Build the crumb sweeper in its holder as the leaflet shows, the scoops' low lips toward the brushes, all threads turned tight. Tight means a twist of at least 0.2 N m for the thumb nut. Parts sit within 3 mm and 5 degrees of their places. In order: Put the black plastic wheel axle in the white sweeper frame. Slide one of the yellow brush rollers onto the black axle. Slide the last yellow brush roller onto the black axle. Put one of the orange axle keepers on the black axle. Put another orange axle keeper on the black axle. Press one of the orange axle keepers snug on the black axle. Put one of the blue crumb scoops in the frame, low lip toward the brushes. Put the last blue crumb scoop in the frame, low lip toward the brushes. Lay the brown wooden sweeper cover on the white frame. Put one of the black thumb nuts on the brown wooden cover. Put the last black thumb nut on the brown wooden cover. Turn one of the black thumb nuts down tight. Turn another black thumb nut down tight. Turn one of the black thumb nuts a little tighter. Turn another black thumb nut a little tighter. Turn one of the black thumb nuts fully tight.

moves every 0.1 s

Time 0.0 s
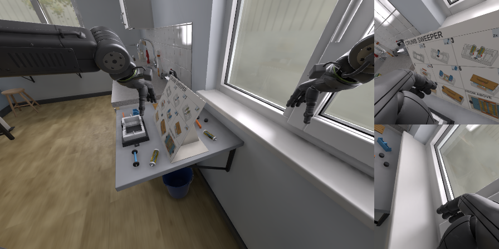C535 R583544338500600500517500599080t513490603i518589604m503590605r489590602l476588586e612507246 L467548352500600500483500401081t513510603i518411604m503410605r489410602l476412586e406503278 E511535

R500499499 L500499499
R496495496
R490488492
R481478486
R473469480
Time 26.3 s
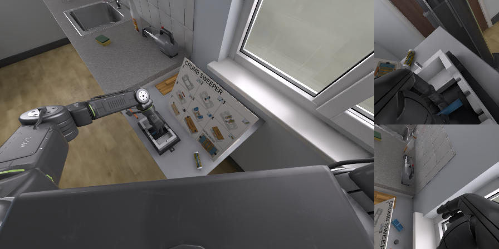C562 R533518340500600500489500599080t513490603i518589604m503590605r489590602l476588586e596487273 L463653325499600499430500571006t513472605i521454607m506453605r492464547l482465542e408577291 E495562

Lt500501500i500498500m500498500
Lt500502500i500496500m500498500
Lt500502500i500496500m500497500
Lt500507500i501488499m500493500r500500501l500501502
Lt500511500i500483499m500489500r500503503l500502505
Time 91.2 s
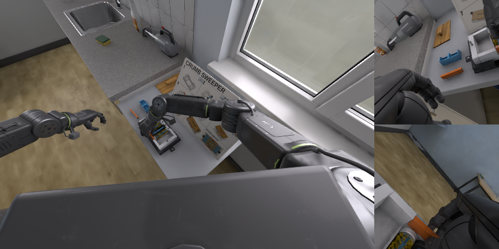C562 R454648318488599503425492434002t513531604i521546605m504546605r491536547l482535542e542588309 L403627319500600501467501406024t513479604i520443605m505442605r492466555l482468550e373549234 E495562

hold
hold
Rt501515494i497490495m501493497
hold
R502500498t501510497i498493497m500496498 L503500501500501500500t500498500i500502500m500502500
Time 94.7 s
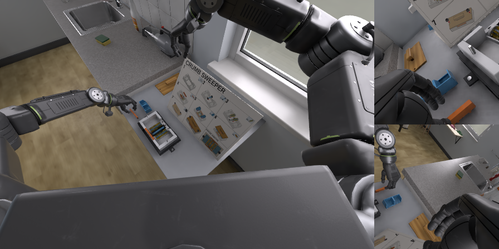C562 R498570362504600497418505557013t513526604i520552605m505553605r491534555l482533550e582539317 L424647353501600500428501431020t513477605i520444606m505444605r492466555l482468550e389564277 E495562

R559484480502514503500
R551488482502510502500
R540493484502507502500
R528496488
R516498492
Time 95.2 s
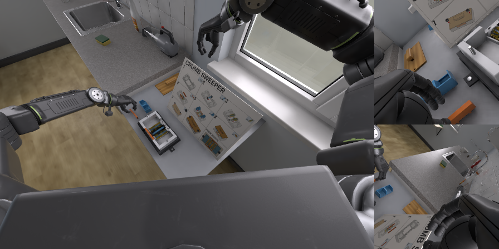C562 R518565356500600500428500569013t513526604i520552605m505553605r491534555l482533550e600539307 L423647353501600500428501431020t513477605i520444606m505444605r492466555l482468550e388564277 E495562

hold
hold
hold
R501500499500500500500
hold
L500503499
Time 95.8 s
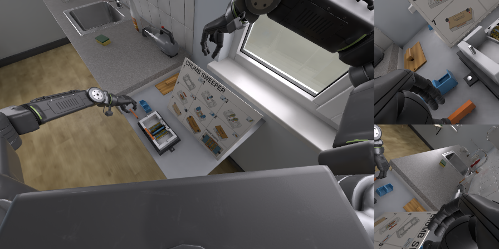C562 R520565355500600500428500569013t513526604i520552605m505553605r491534555l482533550e602540306 L424647353501600500428501431020t513477605i520444606m505444605r492466555l482468550e389564277 E495562

L500510499500499501500
L500515499
L501518498
L500515498
R500499498 L501511499
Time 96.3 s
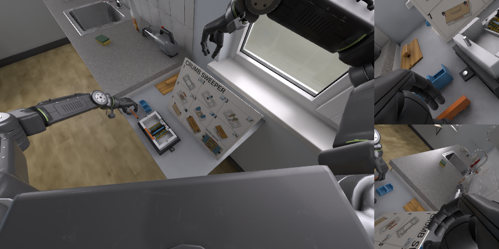C562 R520565355500600500428500569013t513526604i520552605m505553605r491534555l482533550e602540306 L423652353500600500428500430020t513477605i520444606m505444605r492466555l482468550e390567278 E495562

L500506499501500500500
hold
hold
hold
Lt500498500i500502500m500501500
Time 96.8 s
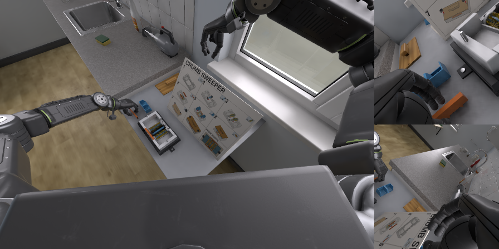C562 R519565355500600500428500569013t513526604i520552605m505553605r491534555l482533550e602540306 L423654353500600501428500430020t513477605i520444606m505444605r492466555l482468550e391569278 E495562

L501499499t500494500i500506500m500505500
hold
Lt500495500i500506500m500505500
Lt500495500i500506500m500505500
Lt500495500i500506500m500505500
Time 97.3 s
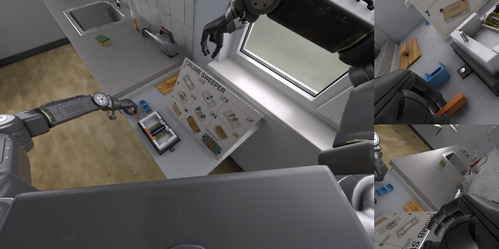C562 R519565355500600500428500569013t513526604i520552605m505553605r491534555l482533550e602540306 L423654353500600501428500430006t513470605i520452606m505451605r492466555l482468550e391569278 E495562

Lt500495500i500507500m500505500
Lt500498499i500503499m500501500
Lt501490497i499505498m500503498
Lt502483493i498507496m499506496r500500497l501499498
Lt502480492i497509496m499508496
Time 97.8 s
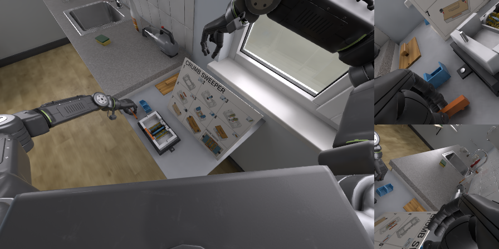C562 R520565355500600500428500569013t513526604i520552605m505553605r491534555l482533550e602540306 L423654353500600501428500430003t513469605i521454606m505453605r492466554l482467549e391569278 E495562

L500496499m499508496
L501492499i497511496m499509496r500500498l501500498
L503482498r500500498
L508471496m500509496r500500498l500500498e493478500
L518461491499501499500e491469500
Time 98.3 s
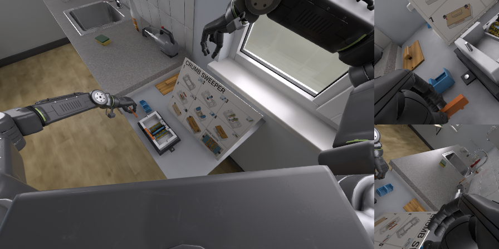C562 R520565355500600500428500569013t513526604i520552605m505553605r491534555l482533550e602540306 L425648352500600501428500430002t512468604i519454606m505453605r492466551l483467546e389566277 E495562

L531455485r500500498l500500498
L544457480498502498500
L552461476497502498500
L558470473496503497500r500499498l500499499
L562477471496503497500
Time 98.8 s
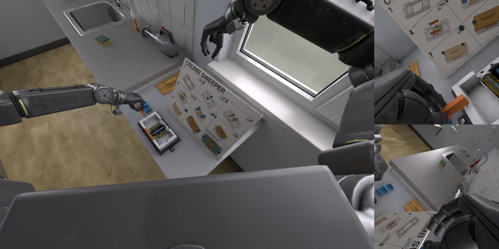C562 R519565355500600500428500569013t513526604i520552605m505553605r491534555l482533550e602540306 L443633345502600498426500432002t512468604i520454606m506453605r492466548l482466544e387552279 E495562

L564486470497503497500e512492516
L565495470497503497500e516502519
L558507473497503497500e517511519
L549518477
L535524483498502498500
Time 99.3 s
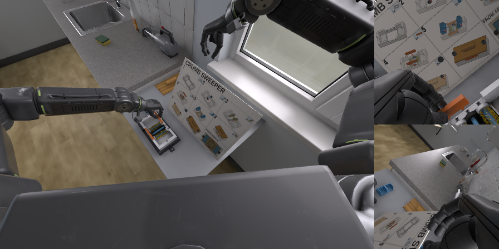C562 R519565355500600500428500569013t513526604i520552605m505553605r491534555l482533550e601540306 L467634335505600494424500435002t512468604i520454606m506453605r492465548l482466544e392552286 E495562

L521524489499501498500
L510519494
hold
hold
hold
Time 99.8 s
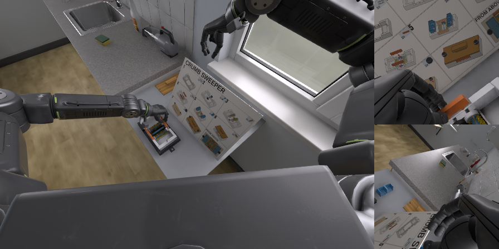C562 R519565355500600500428500569013t513526604i520552605m505553605r491534555l482533550e602540306 L471640333507600493423501436002t512468604i520454606m506453605r492465548l482466544e396558288 E495562

hold
hold
L500500499501497498500
L500501498502495497500
L500502498503493496500
L499502498503493496500t503482493r499499499l500499499
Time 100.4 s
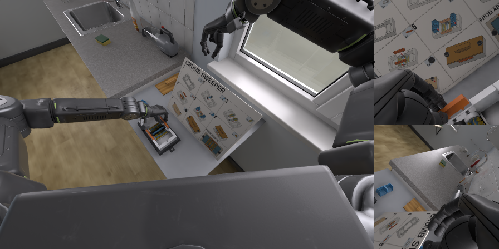C562 R519565355500600500428500569013t513526604i520552605m505553605r492534555l482533550e601540306 L471640333510599495427504432002t512468604i520454606m506453605r492465548l482466544e394561285 E495562

L500504499
L500505499
L500507499501499499500
L500507499
L499507500501500500500
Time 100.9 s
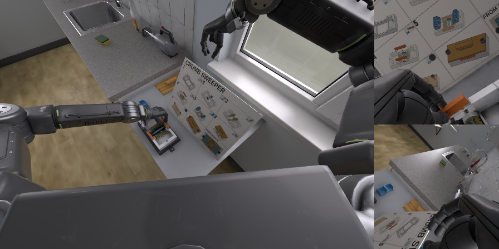C562 R519565355500600500428500569013t513526604i520552605m505553605r491534555l482533550e601540306 L471643333512599497430507429002t513468605i520454606m506453605r491464547l482465543e393565283 E495562

L500506499502500501500
L501506497504500503500
L502506497506500505500
L502506497507500505500
L501505498506500504500
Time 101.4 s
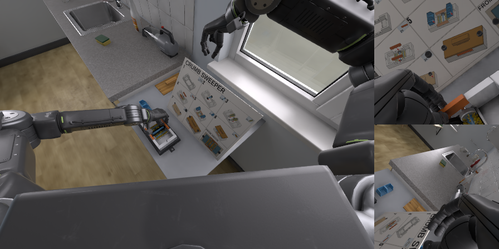C562 R519565355500600500428500569013t513526604i520552605m505553605r492534555l482533550e601540306 L471646333507600503429508430002t513468605i520454606m506453605r491464547l482465543e394569282 E495562

L501504498
L501503498
L501503499
hold
L500502499
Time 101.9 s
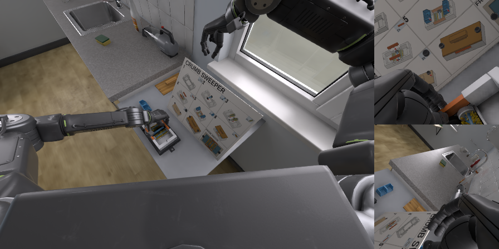C562 R519565355500600500428500569013t513526604i520552605m505553605r492534555l482533550e601540306 L471647333506600506429508430002t513468605i520454606m506453605r491464547l482465543e394572281 E495562

L500502499
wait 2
Lt503484494i499509497m499508496
Lt501493498i500504499m499503499
Lt500501500i499500500m500499500
Lt500501500i499499500
Lt500502500i499498500m500498500
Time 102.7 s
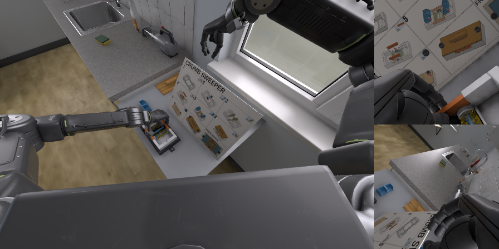C562 R519565355500600500428500569013t513526604i520552605m505553605r491534555l482533550e601540306 L471648333506600506429508430005t512470605i520453606m506452605r491464547l482465543e394572281 E495562

Lt500502500i500498500m500498500
Lt500504500i500495500m500495500
Lt500507499i500492499m500494499r500502502l500501501
Lt500508499i500494499m500496500r500502505l501502504
Lt500503500r500501504l500501503
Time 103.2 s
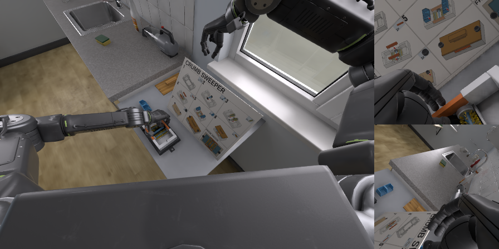C562 R519565355500600500428500569013t513526604i520552605m505553605r491534555l482533550e601540306 L471648333506600506429508430018t512476604i520446605m506446605r491466549l482466544e394572281 E495562

Lr500500503l501501505
Lr500499504
L500499499t500499500l501501503
L500497499
L500495499r500500501l500500501
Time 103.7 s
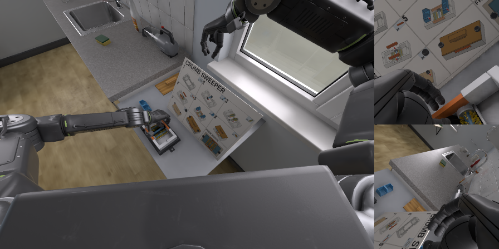C562 R519565355500600500428500569013t513526604i520552605m505553605r491534555l482533550e601540306 L471648333506600506429508430019t512476604i520445605m506446605r491465554l482467549e394572281 E495562

L500493499l500500501
L499491498500500501500r500501501
L494485494499501501500
L487478488499502502500
L476474479498503502500
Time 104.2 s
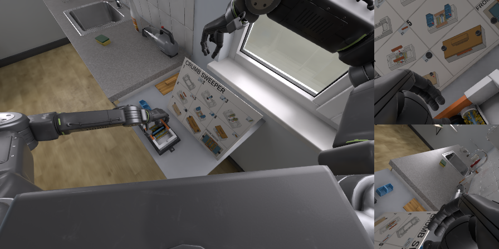C562 R519565355500600500428500569013t513526604i520552605m505553605r491534555l482533550e601540306 L470643331505600505428507431019t512476604i520445605m506446605r491466555l482467550e392568280 E495562

L465475471497504504500e474466478
L460485467496505504500e474470473
L462496468496505504500e479476475
L472507475e487488482
L483514484498502502500
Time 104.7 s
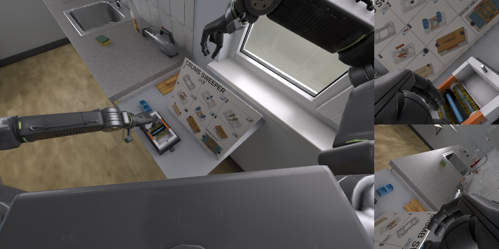C562 R520565355500600500428500569013t513526604i520552605m505553605r491534555l482533550e602540307 L456638320501600501424501435019t512476604i520445605m506446605r491466555l482467550e382558270 E495562

L492513492
hold
hold
hold
hold
hold
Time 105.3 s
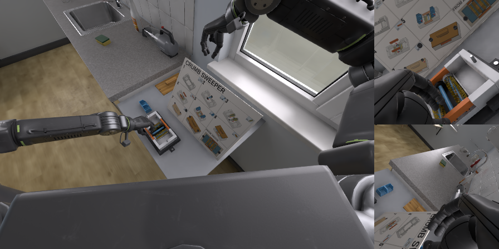C562 R519565355500600500428500569013t513526604i520552605m505553605r491534555l482533550e602540306 L453641318500600500424500435019t512476604i520445605m506446605r491466555l482467550e382559269 E495562

L501505499501500501500
L501511499502499503500
L501514498502498503500
L501513498502498503500
L501510498502499503500
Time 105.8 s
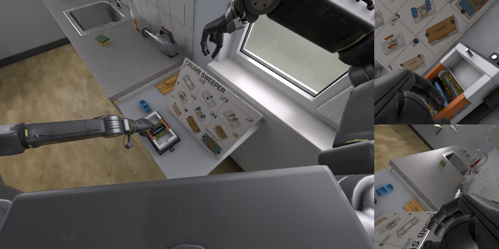C562 R519565355500600500428500569013t513526604i520552605m505553605r491534555l482533550e602540306 L454646318496600502425498434019t512476604i520445605m506446605r491466555l482467550e383562269 E495562

L501507499
hold
hold
L500500499
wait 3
Lt500497500i500503500m500503500
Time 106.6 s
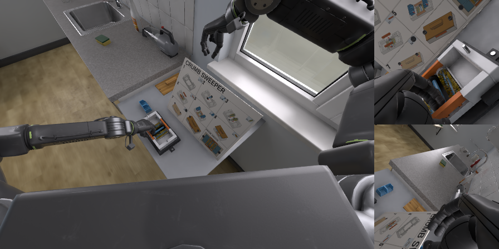C562 R519565355500600500428500569013t513526604i520552605m505553605r492534555l482533550e602540306 L454647318495600503425498434019t512476604i520445605m506446605r491466555l482467550e383564269 E495562

Lt500495500i500505500m500505500
Lm500506500
Lt500495500i500505500m500506500
Lt500496500i500505500m500506500
Lt500496500i500505500m500506500
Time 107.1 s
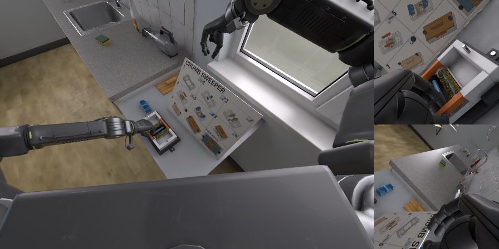C562 R519565355500600500428500569013t513526604i520552605m505553605r491534555l482533550e602540306 L454647318495600503425498434006t513471605i520452606m506453606r491466555l482467550e383564269 E495562

Lt500501500i500506500m499501499
Lt500496499i500502499m499503498
Lt501489496i499504498m499506497r500500499l500500499
Lt502481493i498506497m499508496r500500497l501500498
Lt502480492i498507497m499509496
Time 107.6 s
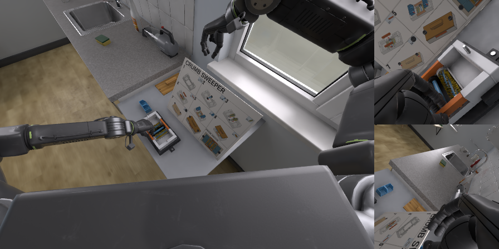C562 R519565355500600500428500569013t513526604i520552605m505553605r491534555l482533550e602540306 L454647318495600503425498434003t512469604i520454605m505454606r491466554l482467549e383564269 E495562

L500499499498501498500i498508497m499510495l501500498
L499499500497502496500t502483493r500500498l501500498
L499500500497502496500r500500498
L499501500r500500498l500500498
L500502500
